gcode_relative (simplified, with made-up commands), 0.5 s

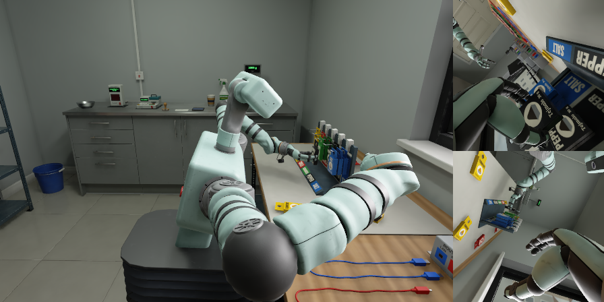R 484 -196 281, 81 41 -42, -35 91 21, 65, tips 13 0 104, 18 78 105, 3 78 105. L 470 330 131, 100 -4 -2, 4 100 -3, 51, tips 12 -6 105, 18 -69 105, 3 -70 105. Base. Camera 113 -784 538, -2 94 -33, 100 2 0

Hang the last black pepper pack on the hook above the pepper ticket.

T1 G91 G1 X0.0 Y0.0 Z0.0 A0.0 B0.0 C0.0 S65.4
T2 G91 G1 X12.0 Y9.7 Z-2.1 A1.2 B-1.2 C2.1 S35.8
T2 M100 (thumb) 1.2 -0.1 -0.1
T2 M100 (middle) 1.0 0.6 -0.3
